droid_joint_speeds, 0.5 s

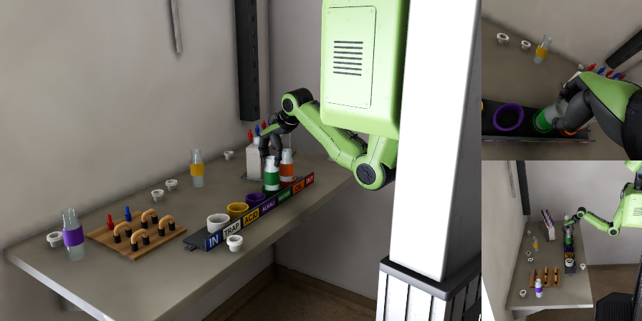R joints 11 5 112 -86 9, 524 -191 906, 0 1 -100, 99 -14 0, 33, tips 16 23 124, 24 71 125, 6 70 125, -10 44 55. Torso joints 756. Base. Camera -380 658 1344, 74 -59 -33, -64 -77 -4

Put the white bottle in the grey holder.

[0.02, 0.00, 0.03, -0.05, 0.00, 0.57, 0.000, -0.006, 0.000, 0.000, 0.006, 0.000, 0.000, 0.007, 0.000, 0.000, -0.004, 0.015, 0.000, 0.000, 0.000, 0.000]
